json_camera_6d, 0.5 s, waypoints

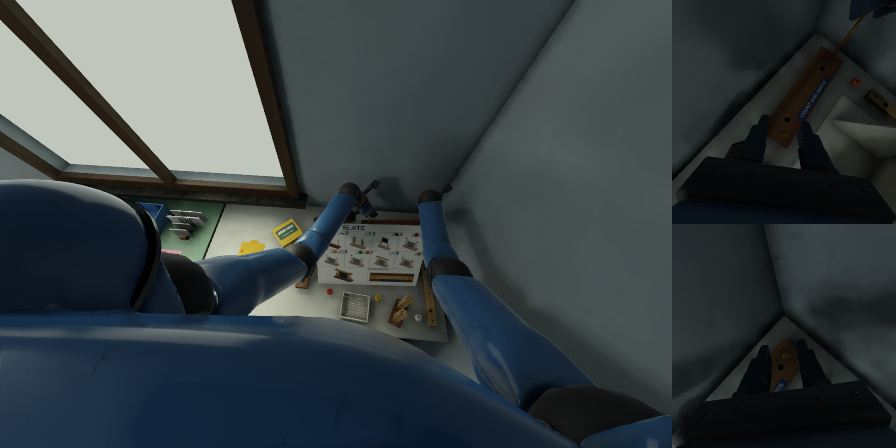R 402 -61 971, 37 9 93, 73 59 -35, 37. L 153 -58 971, 47 22 85, 45 77 -45, 42. Base. Camera 974, 0 -50 -87
{"right": {"position": [0.402, -0.061, 0.971], "rotation": [0.576, -0.802, -0.155, 0.729, 0.591, -0.346], "gripper": 0.037}, "left": {"position": [0.153, -0.058, 0.971], "rotation": [0.757, -0.597, -0.266, 0.451, 0.772, -0.447], "gripper": 0.042}, "base": [0.000, 0.000, 0.000]}

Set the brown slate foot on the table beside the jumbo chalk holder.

{"right": {"position": [0.403, -0.061, 0.971], "rotation": [0.581, -0.800, -0.151, 0.729, 0.594, -0.341], "gripper": 0.000}, "left": {"position": [0.153, -0.058, 0.971], "rotation": [0.757, -0.597, -0.266, 0.452, 0.772, -0.447], "gripper": 0.000}, "base": [0.000, 0.000, 0.000]}
